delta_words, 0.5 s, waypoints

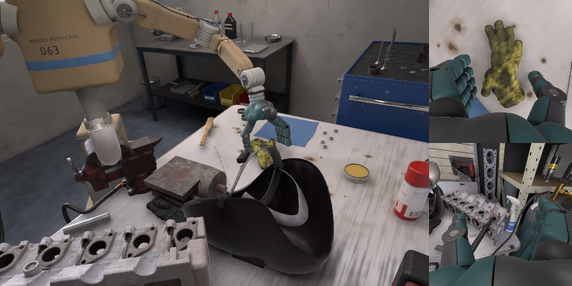R -756 318 509, 62 14 -78, -77 -7 -63, 156, tips 0 -96 181, 43 93 184, 14 93 184, -14 93 184, -43 93 184. L 156 614 951, 15 93 -32, -97 8 -22, 130, tips 0 80 181, 43 -75 184, 14 -75 184, -14 -75 184, -43 -75 184. Camera 673, -5 53 85, 100 9 0

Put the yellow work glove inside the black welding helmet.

R right 1 tipaway 0 L down 15 away 2 tipaway 0 close 13t500492500i500505500m500505500r500505500l500505500
